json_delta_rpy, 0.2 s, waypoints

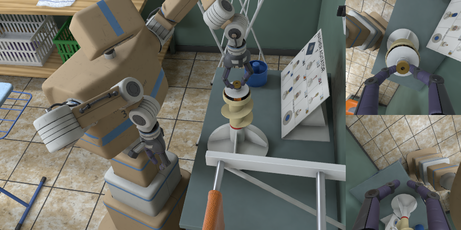R 300 -201 347, 0 0 -100, -96 27 0, 14, tips 0 -15 146, 0 15 147. L 389 198 373, 1 0 -100, 71 71 0, 21, tips 0 19 146, 0 -20 146. Base. Camera 814 -750 1325, -42 55 -72, 86 50 -13

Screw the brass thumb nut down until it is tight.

{"right": {"position": {"x": -0.3, "y": -0.3, "z": -0.4}, "rotation": {"roll": 0.0, "pitch": 0.1, "yaw": 0.0}, "thumb": {"thumb_x": 0.0, "thumb_y": -0.5, "thumb_z": -0.1}, "index": {"index_x": 0.0, "index_y": -0.1, "index_z": -0.1}}, "left": {"position": {"x": -3.2, "y": 2.0, "z": 1.1}, "rotation": {"roll": 0.1, "pitch": 0.6, "yaw": -29.8}, "grip": 0.05, "thumb": {"thumb_x": 0.0, "thumb_y": -21.2, "thumb_z": -9.7}, "index": {"index_x": 0.0, "index_y": 30.4, "index_z": -14.8}}, "base": {"forward": -0.1, "left": 0.1, "turn_left": 0.0}}
